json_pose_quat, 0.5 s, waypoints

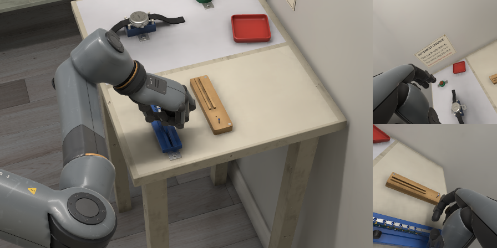R 568 -164 886, 4 -1 -100, 82 -57 4, 5, tips 17 32 107, 25 61 109, 6 44 74, -13 40 67. L 572 99 1174, 0 0 -100, -100 0 0, 96, tips 17 13 122, 29 -106 123, 6 -107 125, -18 -107 121. Base. Camera 163 -846 1798, 36 55 -76, 84 -55 0
{"right": {"position": [0.568, -0.164, 0.886], "rotation": [0.014, 0.886, 0.463, 0.014], "gripper": 0.005, "thumb": [0.017, 0.032, 0.107], "index": [0.025, 0.061, 0.109], "middle": [0.006, 0.044, 0.074], "ring": [-0.013, 0.040, 0.067]}, "left": {"position": [0.572, 0.099, 1.174], "rotation": [0.000, 0.707, -0.707, 0.000], "gripper": 0.096, "thumb": [0.017, 0.013, 0.122], "index": [0.029, -0.106, 0.123], "middle": [0.006, -0.107, 0.125], "ring": [-0.018, -0.107, 0.121]}, "base": [0.000, 0.000, 0.000]}

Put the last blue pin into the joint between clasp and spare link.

{"right": {"position": [0.640, -0.204, 0.893], "rotation": [-0.077, 0.889, 0.442, -0.087], "gripper": 0.004, "thumb": [0.018, 0.032, 0.107], "middle": [0.006, 0.044, 0.075], "ring": [-0.013, 0.040, 0.066]}, "left": {"position": [0.573, 0.099, 1.173]}}
